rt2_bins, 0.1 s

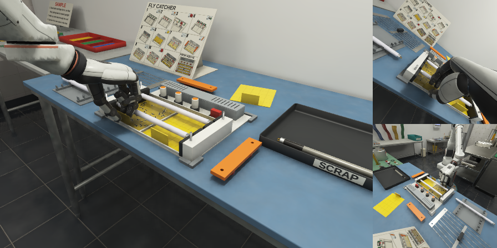R 552 310 46, 21 -1 -98, 98 0 21, 12, tips 22 50 177, 34 83 178, 9 83 178, -14 57 94, -30 55 85. Base. Camera 182 -231 380, 67 55 -50, 64 -77 1

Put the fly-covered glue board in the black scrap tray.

0 128 128 128 128 128 128 254 128 129 127 128 127 127 128 127 128 128 128 128 128 128 128 128 128 128
